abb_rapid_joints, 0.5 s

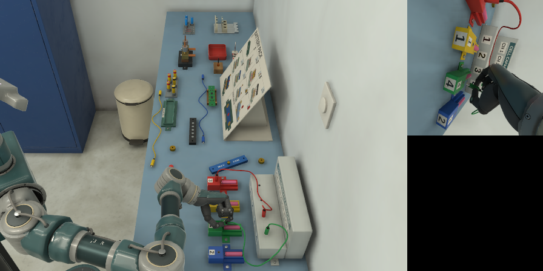R joints 95 55 -110 117 -151 95 -142, 545 -310 56, 5 -83 -56, 99 12 -10, 0, tips 17 37 105, 19 56 108, 6 45 63, -10 43 56, -22 42 51. Torso joints 565. Base. Camera 137 -803 1040, 39 61 -69, 84 -54 1
MoveAbsJ [94.6,54.6,-109.5,116.7,-151.5,94.9,-141.8], vmax, fine, tool0;
g_MoveTo 0.0;
Set_thumb [17.1,37.4,104.9];
Set_index [18.7,56.4,107.9];
Set_middle [6.4,45.4,62.7];
Set_ring [-9.9,43.0,55.8];
Set_little [-21.9,41.7,50.6];
Set_torso [564.6];
Set_base [0.0,0.0,0.0];

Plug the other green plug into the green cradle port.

MoveAbsJ [95.8,50.9,-117.0,116.8,-157.2,98.8,-134.1], vmax, fine, tool0;
Set_thumb [21.1,63.2,86.0];
Set_index [25.6,28.3,81.9];
Set_ring [-10.0,43.3,55.8];
Set_little [-21.5,41.8,50.5];
Set_torso [566.2];
Set_base [-0.1,0.1,0.0];
